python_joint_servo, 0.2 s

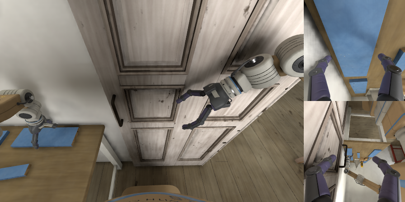R joints 69 48 -52 117 -74 15 -21, 350 -120 319, -1 71 -70, -100 -1 0, 94, tips 0 -56 146, 0 55 146. L joints 66 36 -93 25 -62 -13 80, 429 581 39, 0 34 -94, -100 1 1, 122, tips 0 70 146, 0 -69 146. Torso joints 604. Base. Camera 96 -2 671, 66 -2 -75, -4 -100 0
right.servo_j([1.198, 0.831, -0.907, 2.046, -1.288, 0.259, -0.359])
right.gripper.move(0.094)
right.move_thumb(0.000, -0.056, 0.146)
right.move_index(0.000, 0.055, 0.146)
left.servo_j([1.155, 0.623, -1.616, 0.434, -1.082, -0.226, 1.398])
left.gripper.move(0.122)
left.move_thumb(0.000, 0.070, 0.146)
left.move_index(0.000, -0.069, 0.146)
torso.move(0.604)
base.move(0.000, 0.000, 0.000)

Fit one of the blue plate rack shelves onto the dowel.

right.servo_j([1.197, 0.831, -0.907, 2.047, -1.288, 0.259, -0.359])
left.servo_j([1.113, 0.506, -1.657, 0.192, -1.003, -0.123, 1.320])
left.move_index(0.000, -0.069, 0.147)
